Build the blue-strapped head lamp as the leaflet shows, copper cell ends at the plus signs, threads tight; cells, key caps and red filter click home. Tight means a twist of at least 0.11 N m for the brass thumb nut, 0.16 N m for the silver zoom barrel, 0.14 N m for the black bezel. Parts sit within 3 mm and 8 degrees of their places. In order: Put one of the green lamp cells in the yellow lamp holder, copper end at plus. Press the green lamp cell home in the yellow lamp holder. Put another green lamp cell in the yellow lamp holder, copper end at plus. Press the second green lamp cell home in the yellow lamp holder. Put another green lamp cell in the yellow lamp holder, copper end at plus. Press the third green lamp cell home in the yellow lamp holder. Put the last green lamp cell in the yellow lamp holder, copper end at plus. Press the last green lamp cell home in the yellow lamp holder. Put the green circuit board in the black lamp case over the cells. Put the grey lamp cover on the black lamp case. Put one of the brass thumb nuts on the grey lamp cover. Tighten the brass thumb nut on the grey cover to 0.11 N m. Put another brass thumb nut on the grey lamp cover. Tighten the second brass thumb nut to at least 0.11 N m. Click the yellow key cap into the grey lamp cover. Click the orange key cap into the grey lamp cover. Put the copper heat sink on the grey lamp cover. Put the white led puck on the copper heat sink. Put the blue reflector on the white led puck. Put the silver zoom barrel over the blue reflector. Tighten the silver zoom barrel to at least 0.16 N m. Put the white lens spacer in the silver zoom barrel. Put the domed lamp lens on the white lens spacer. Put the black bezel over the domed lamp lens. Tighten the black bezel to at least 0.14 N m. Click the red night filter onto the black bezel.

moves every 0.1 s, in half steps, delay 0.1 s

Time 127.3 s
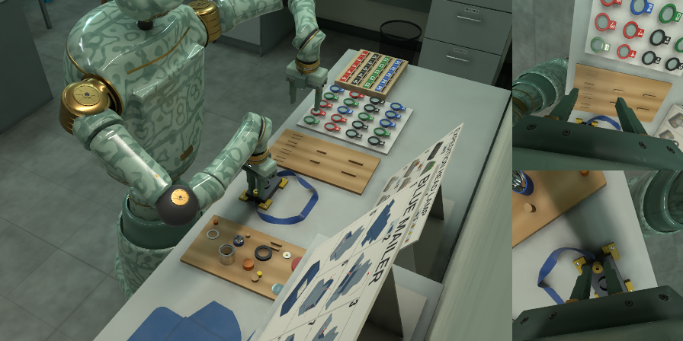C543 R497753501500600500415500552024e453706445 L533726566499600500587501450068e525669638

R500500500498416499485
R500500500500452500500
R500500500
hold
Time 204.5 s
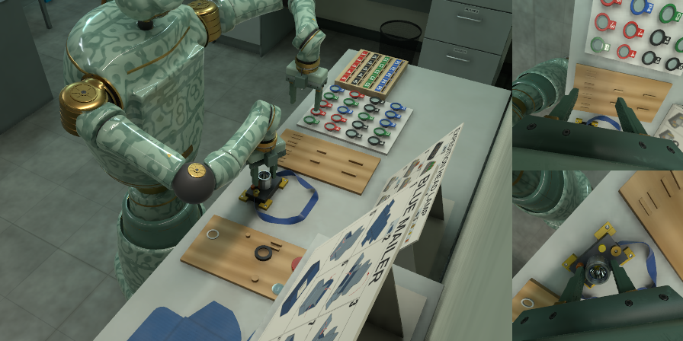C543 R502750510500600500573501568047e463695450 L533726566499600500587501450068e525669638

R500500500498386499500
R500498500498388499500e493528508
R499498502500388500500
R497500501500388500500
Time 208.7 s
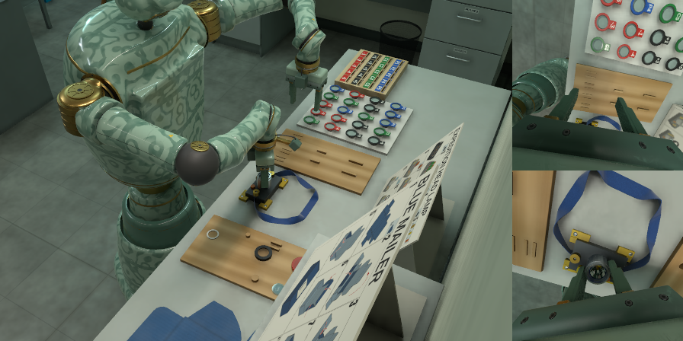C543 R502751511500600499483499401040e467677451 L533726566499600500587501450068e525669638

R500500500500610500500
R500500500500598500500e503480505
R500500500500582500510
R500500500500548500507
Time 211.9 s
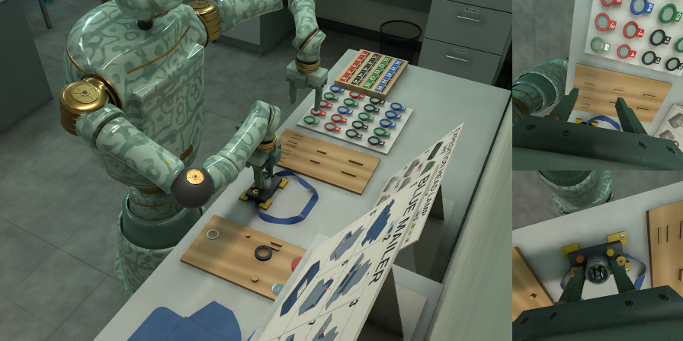C543 R502751511500600500553500585040e462697451 L533726566499600500587501450068e525669638

hold
hold
R500500500500542500500
R500500500500584500500
R500500500500602500500
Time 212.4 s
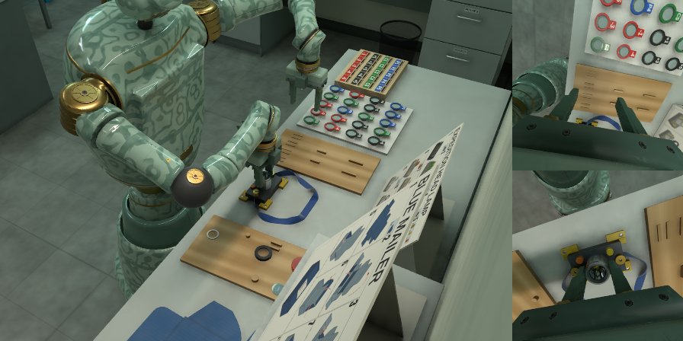C543 R502751511500600500570500571040e463694450 L533726566499600500587501450068e525669638

R500500500499608502500
R500500500499612502500e506480500
R500500500500612500500
R500500500500612500500
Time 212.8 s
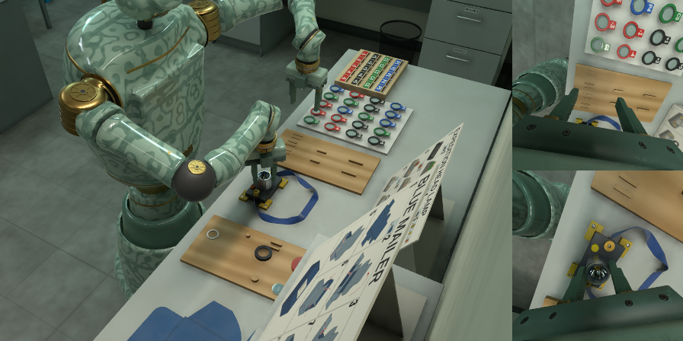C543 R502751511500600500600500497040e464689450 L533726566499600500587501450068e525669638

R500500500500612500500
R500500500500612500500
R500500500502614501500
R500500500502614501500e506480502
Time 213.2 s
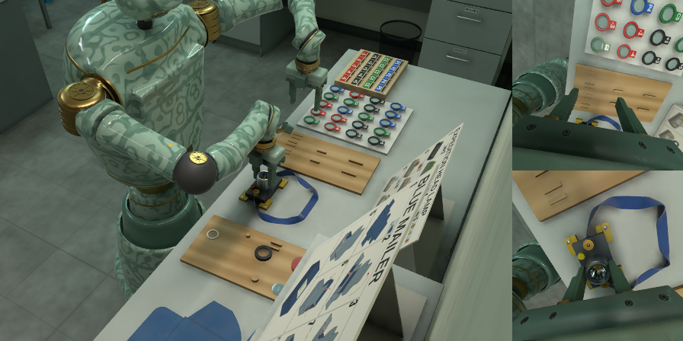C543 R502751511500600499563499423040e466683450 L533726566499600500587501450068e525669638

R500500500500616500500
R500498500500616500500
R500498500500616500500
R498498499500616500500
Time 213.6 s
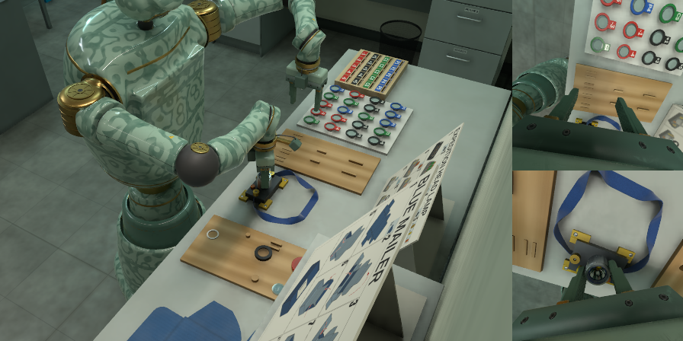C543 R503751511500600499485499401040e467677451 L533726566499600500587501450068e525669638

R498500499500616500500
R499498502500602500500e503480505
R500498500500584500500
R499498502500552500500
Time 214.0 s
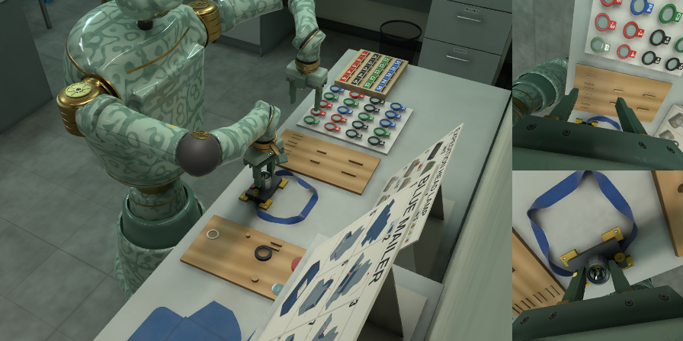C543 R503751511500600499419500441040e468672452 L533726566499600500587501450068e525669638

hold
hold
hold
R500498500500502500510
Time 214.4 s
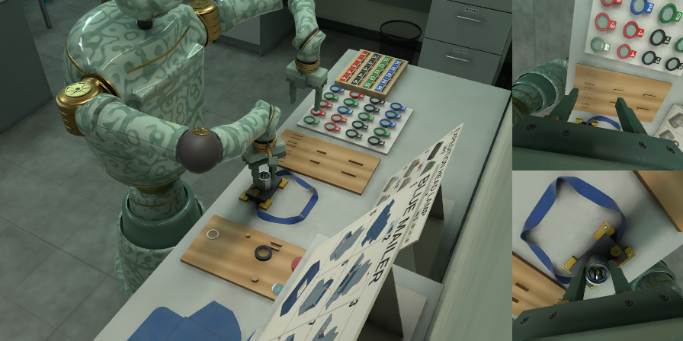C543 R503751511500600499411500453040e468672453 L533726566499600500587501450068e525669638

R500498500500502500507
hold
hold
hold
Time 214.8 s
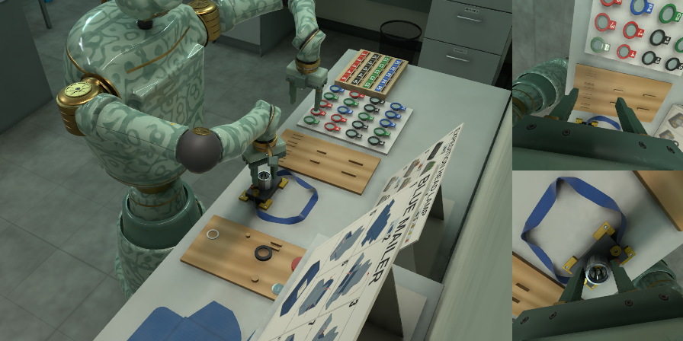C543 R503751511500600499411500454047e468672453 L533726566499600500587501450068e525669638

hold
R500488500
R500474500
R498470499
R495472496500498500500
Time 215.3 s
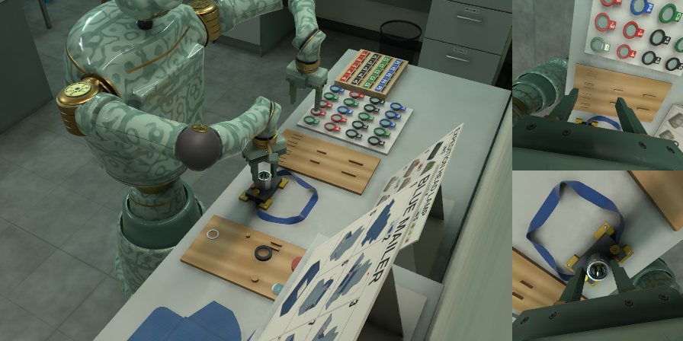C543 R503747511500600499411500454047e468668452 L533726566499600500587501450068e525669638

R481472479500486500500
R465476459500472500500
R448488438500460500500
R438502424500450500497
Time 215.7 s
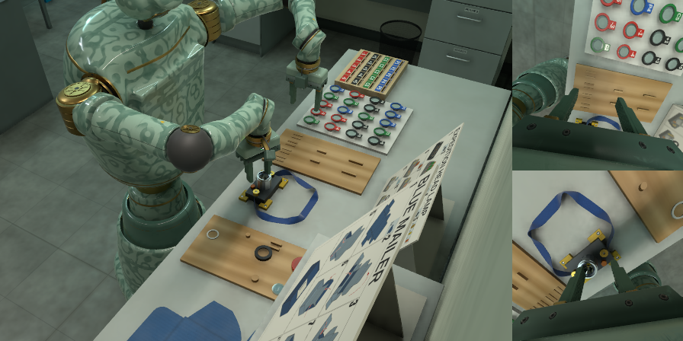C543 R496742502501600499421500438047e462666443 L533726566499600500587501450068e525669638

R432510418499446502500
R432516418499446502500
R432520418499446502500e412532428
R432526418499446502500
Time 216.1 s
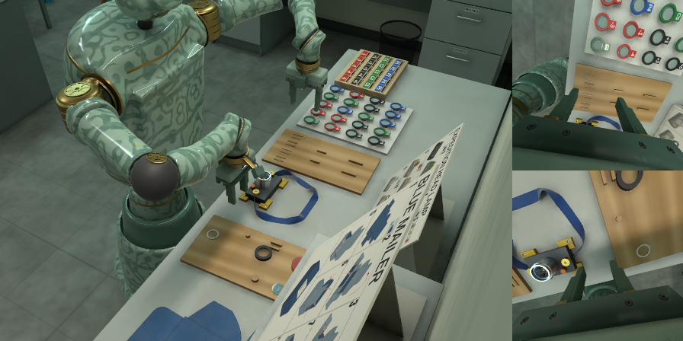C543 R481745484501600500453500412044e444671425 L533726566499600500587501450068e525669638

R437530421499450502500
R444534432497456501500
R459534451497468501500
R476528471500480500500
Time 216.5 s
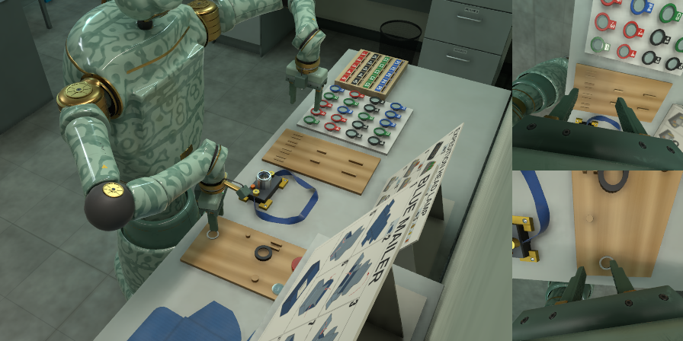C543 R469752470500600500484500401044e426677416 L533726566499600500587501450068e525669638

R489516488
R497504497
hold
hold
hold
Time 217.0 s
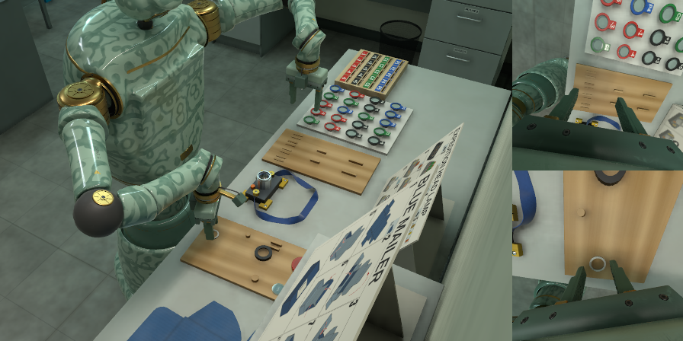C543 R468754468500600500487500401044e423678416 L533726566499600500587501450068e525669638

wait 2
R500510500
R500518500
R500518500499498502500
R500512500
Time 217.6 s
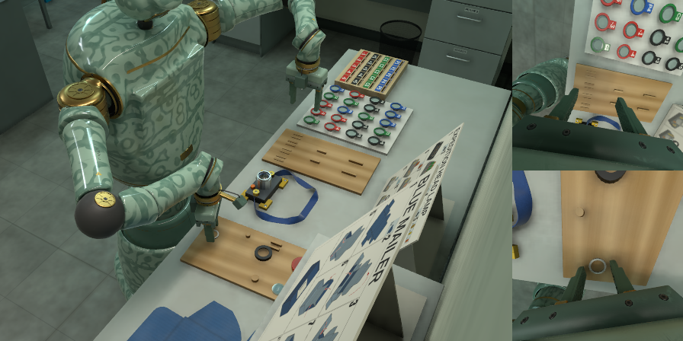C543 R468757468500600500488500401044e424680416 L533726566499600500587501450068e525669638

hold
hold
R499500502
hold
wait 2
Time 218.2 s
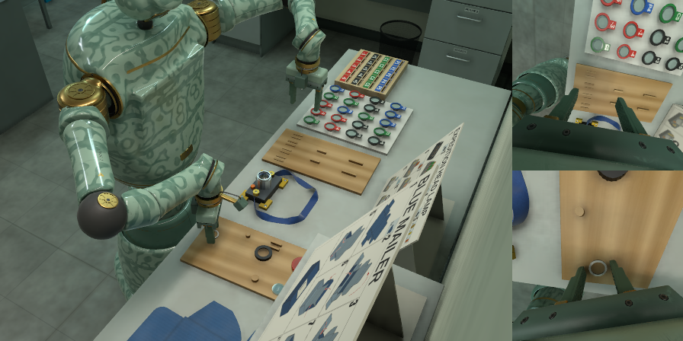C543 R468758468499600500488499401044e424681416 L533726566499600500587501450068e525669638

R498500499500500500493
hold
hold
R500498500
R500498500500500500497
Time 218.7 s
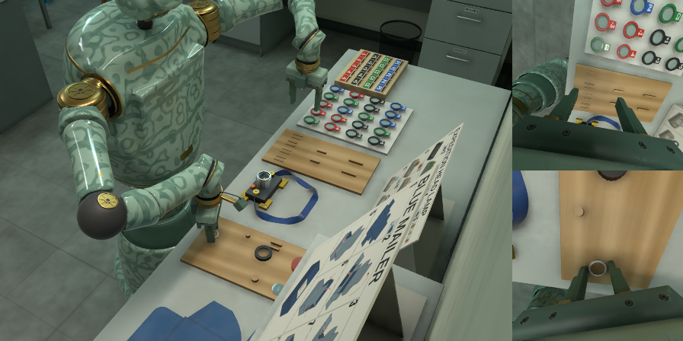C543 R468758468499600500488500401037e424681416 L533726566499600500587501450068e525669638

hold
R500500500500500500496
hold
hold
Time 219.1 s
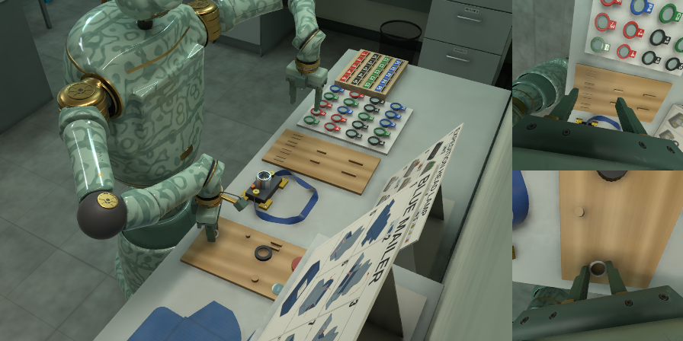C543 R468758468499600500488500401031e424681416 L533726566499600500587501450068e525669638

R497498501501500498490
hold
hold
R500500500
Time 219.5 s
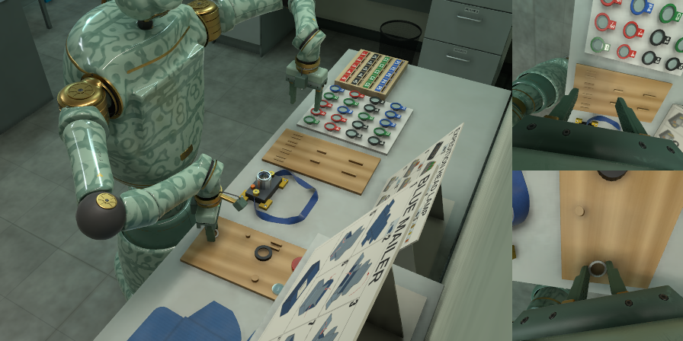C543 R468758468500600500488500401031e423681416 L533726566499600500587501450068e525669638

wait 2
R500494500
R501488503
R512472516498490499500
R527456534497478501500
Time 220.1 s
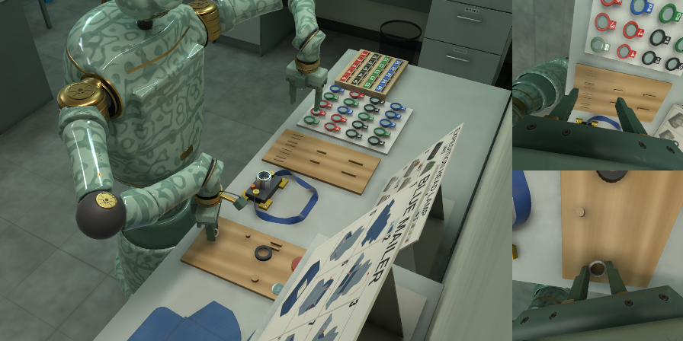C543 R469756469500600500489500401031e425679417 L533726566499600500587501450068e525669638

R545452556499466502500
R557458572500456500500
R563466581500448500500
R564472583502446501500
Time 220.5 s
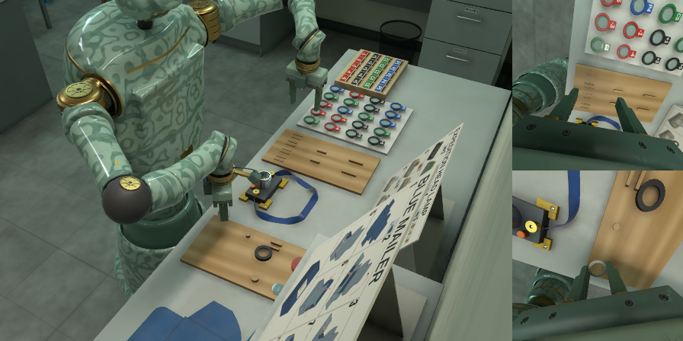C543 R479747482500600499518499402031e444674426 L533726566499600500587501450068e525669638

R566476584503448499500
R566482584501448498500
R565490581501448498500
R560498576501452498500
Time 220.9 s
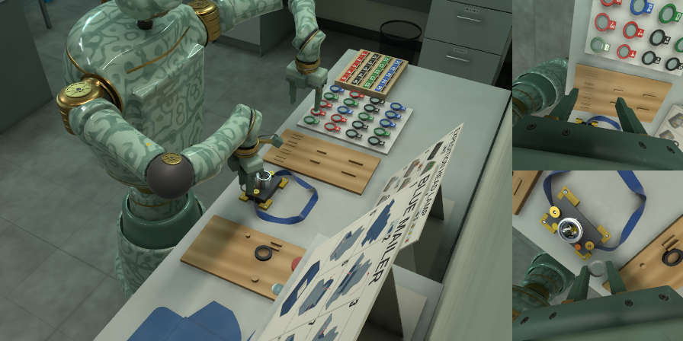C543 R494742500499600499555500417031e461674442 L533726566499600500587501450068e525669638

R544508554501466498500e534530551
R527514534501480498500e519528531
R512512514501490498500
hold
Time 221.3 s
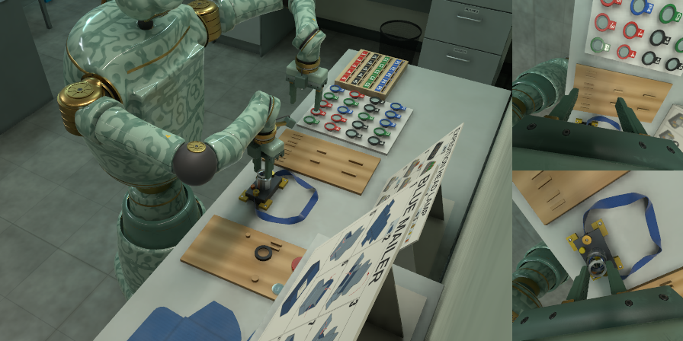C543 R503744511500600499573500432031e467678450 L533726566499600500587501450068e525669638

hold
hold
hold
hold
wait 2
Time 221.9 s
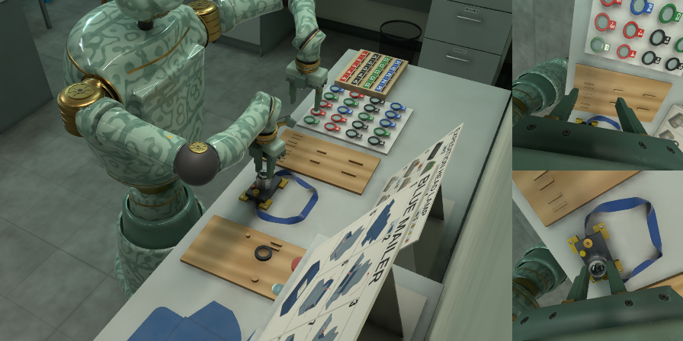C543 R503745511500600499573499432031e467679450 L533726566499600500587501450068e525669638

hold
R498500499
R498504499
R498506499
R498506499
hold
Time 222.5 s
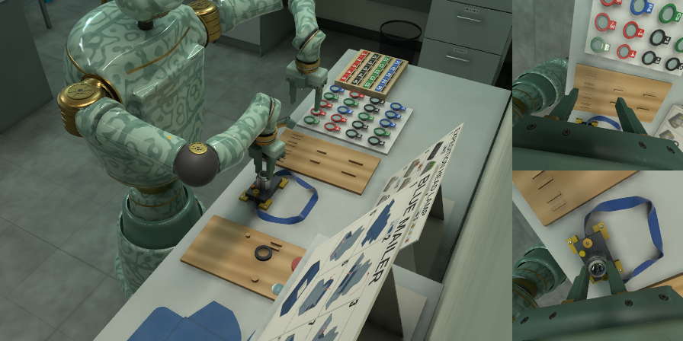C543 R503746511500600499573499432031e466679450 L533726566499600500587501450068e525669638

hold
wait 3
R498502499500500500510
R498502499500500500506
hold
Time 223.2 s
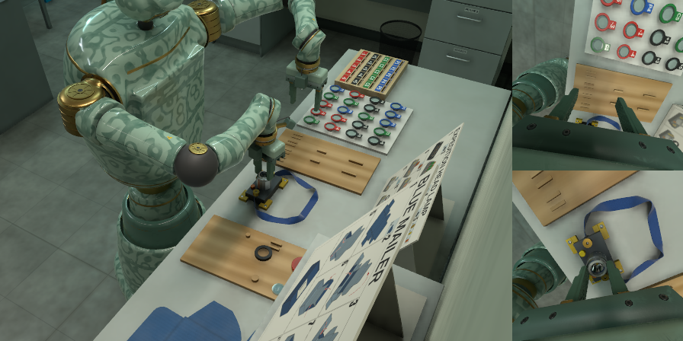C543 R503746511500600499573499432041e466680450 L533726566499600500587501450068e525669638

R499498502
hold
R500496500500500500504
hold
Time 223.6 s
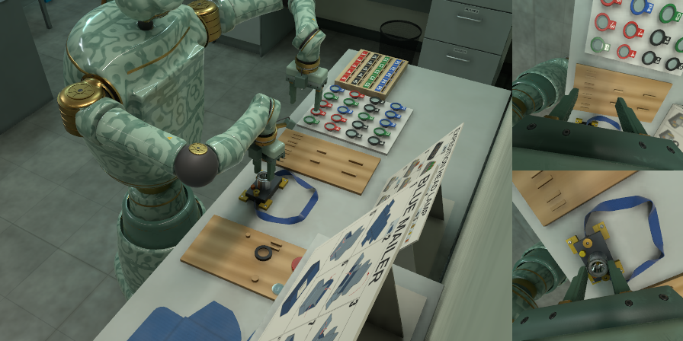C543 R503746511500600499573499432037e466679450 L533726566499600500587501450068e525669638

hold
hold
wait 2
R498496499
R499492496500498500500
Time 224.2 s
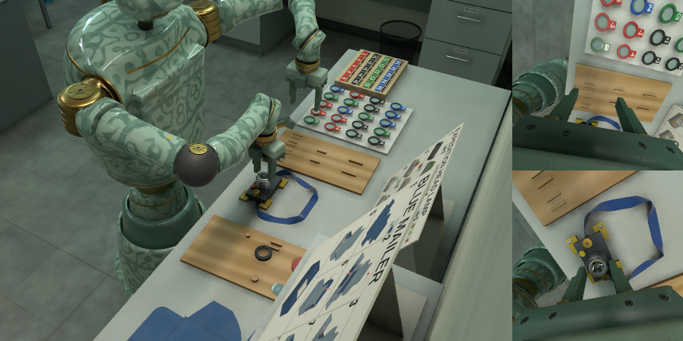C543 R503745511500600499573499432041e466679450 L533726566499600500587501450068e525669638

R503484471500490500500
R504478440500480500500
R507484412500472500500
R508494394500466500503
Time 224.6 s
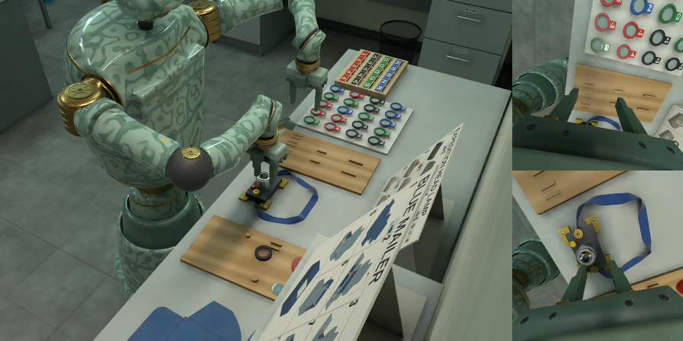C543 R504742499500600499582499443041e461678442 L533726566499600500587501450068e525669638

R508500387500464500500
R509504385500464500500
R509506385500462500500
R508508387498462499500
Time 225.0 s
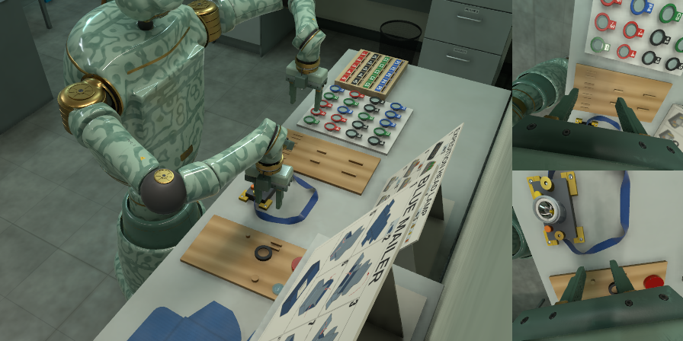C543 R505742473500600500595500468044e448682430 L533726566499600500587501450068e525669638

R508510387498464499500
R511512386498464499500
R511514386498462499500
R510518388498462499500
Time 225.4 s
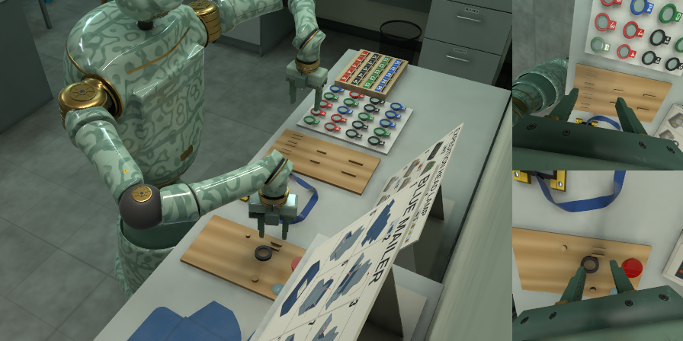C543 R507745448500600500600500496044e440686424 L533726566499600500587501450068e525669638

R508520394498464499500
R508524402499468497500
R506526428499476497500
R503524457498486499500
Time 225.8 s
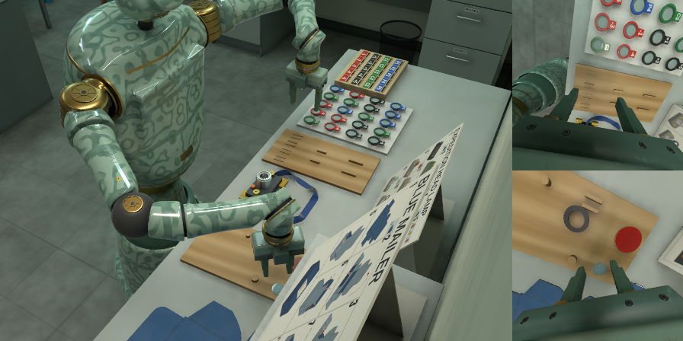C543 R509751428500600500598500519044e437690424 L533726566499600500587501450068e525669638

R504514480498494499500
hold
hold
hold
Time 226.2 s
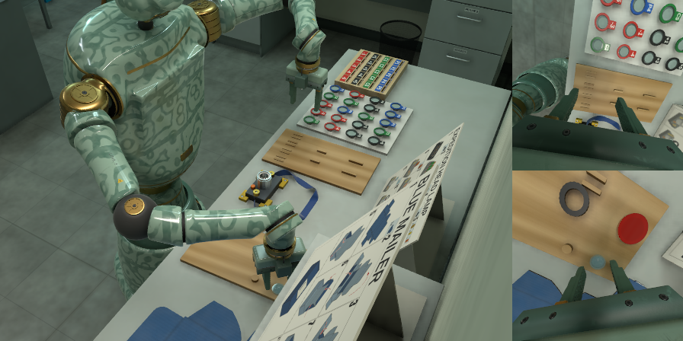C543 R509753425500600499598500522044e437691424 L533726566499600500587501450068e525669638

hold
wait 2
R499512502
R499526502
R499526502
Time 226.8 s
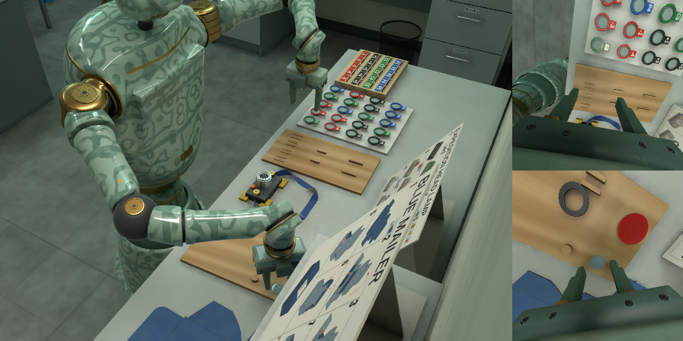C543 R509755425500600499598500522044e438692425 L533726566499600500587501450068e525669638

R500518500
hold
R499502502
hold
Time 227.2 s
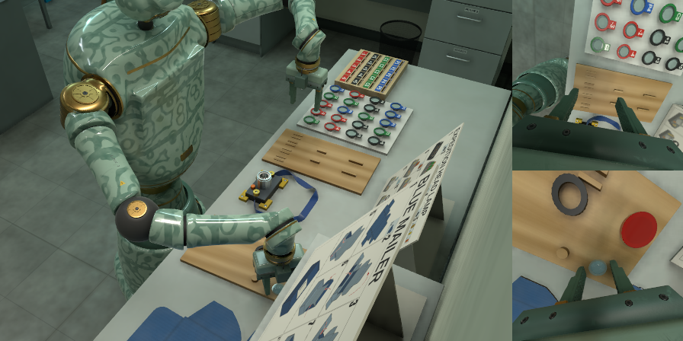C543 R509758425500600499598500522044e438694425 L533726566499600500587501450068e525669638

hold
hold
R499498502500498500493
hold
hold
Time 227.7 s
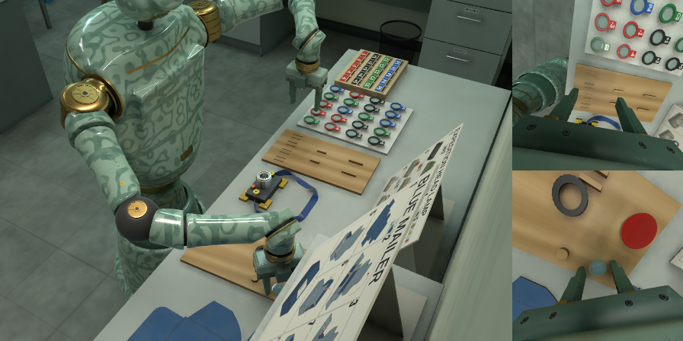C543 R509758425500600499597500523037e438694425 L533726566499600500587501450068e525669638

hold
R500500500500502500496
hold
R498498499500500500497
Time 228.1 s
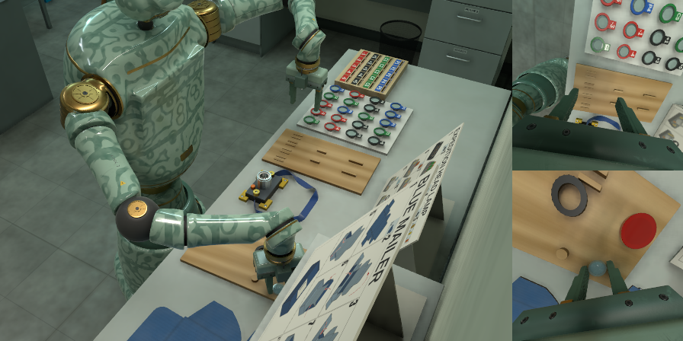C543 R509758425500600499598501522033e438694425 L533726566499600500587501450068e525669638

R498498499
R500498500500500500490
hold
hold
